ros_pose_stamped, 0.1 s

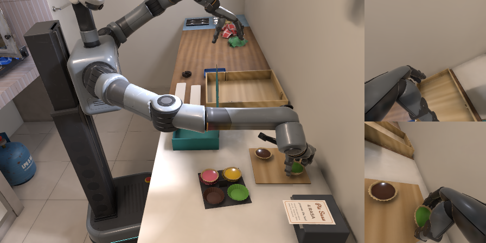R 675 -526 42, 2 1 -100, 86 50 2, 50, tips 17 12 124, 26 78 125, 6 78 124, -13 40 63. L 606 -24 336, 0 0 -100, -100 0 0, 96, tips 17 13 122, 29 -106 123, 6 -107 125, -18 -107 121. Base. Camera 226 -1103 712, 11 81 -57, 98 -19 -8
right_pose: {position: {x: 0.6745, y: -0.5262, z: 0.0416}, orientation: {x: 0.498, y: 0.867, z: 0.010, w: 0.004}}
right_gripper: {position: 0.0500}
right_thumb: {thumb_x: 0.0170, thumb_y: 0.0117, thumb_z: 0.1239}
right_index: {index_x: 0.0264, index_y: 0.0778, index_z: 0.1248}
right_middle: {middle_x: 0.0056, middle_y: 0.0785, middle_z: 0.1244}
right_ring: {ring_x: -0.0132, ring_y: 0.0401, ring_z: 0.0630}
left_pose: {position: {x: 0.6062, y: -0.0241, z: 0.3356}, orientation: {x: 0.707, y: -0.707, z: 0.000, w: 0.000}}
left_gripper: {position: 0.0960}
left_thumb: {thumb_x: 0.0168, thumb_y: 0.0126, thumb_z: 0.1220}
left_index: {index_x: 0.0291, index_y: -0.1060, index_z: 0.1235}
left_middle: {middle_x: 0.0056, middle_y: -0.1069, middle_z: 0.1246}
left_ring: {ring_x: -0.0180, ring_y: -0.1070, ring_z: 0.1210}
base: {forward: 0.0000, left: 0.0000, turn_left: 0.000}

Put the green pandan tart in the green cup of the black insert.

right_pose: {position: {x: 0.6664, y: -0.5278, z: 0.0697}, orientation: {x: 0.500, y: 0.866, z: 0.009, w: 0.005}}
right_gripper: {position: 0.0350}
right_thumb: {thumb_x: 0.0170, thumb_y: 0.0163, thumb_z: 0.1239}
right_index: {index_x: 0.0264, index_y: 0.0756, index_z: 0.1248}
right_middle: {middle_x: 0.0056, middle_y: 0.0759, middle_z: 0.1243}
right_ring: {ring_x: -0.0132, ring_y: 0.0406, ring_z: 0.0608}
left_pose: {position: {x: 0.6059, y: -0.0238, z: 0.3357}, orientation: {x: 0.707, y: -0.707, z: 0.000, w: 0.000}}
